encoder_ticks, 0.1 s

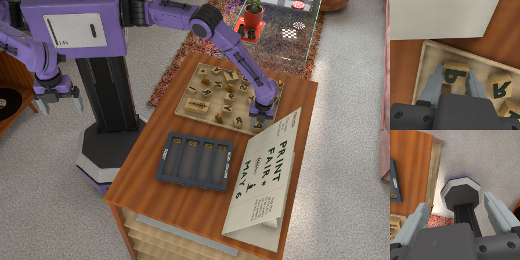R joints 133 10 60 83 107 96 -152, 489 -1 340, 0 0 -100, 0 -100 0, 94. L joints 119 46 -33 68 30 -50 -68, 358 688 30, 0 0 -100, -26 -96 0, 39. Torso joints 722. Base. Camera 1226 341 1156, -61 6 -79, 8 100 1
3566,2158,2732,2989,3262,3139,320,94,3397,2572,1673,2825,2384,1484,1271,39,722,0,0,2048

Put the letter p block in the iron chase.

3566,2159,2732,2991,3262,3138,321,94,3445,2554,1638,2852,2384,1471,1275,29,722,0,0,2048
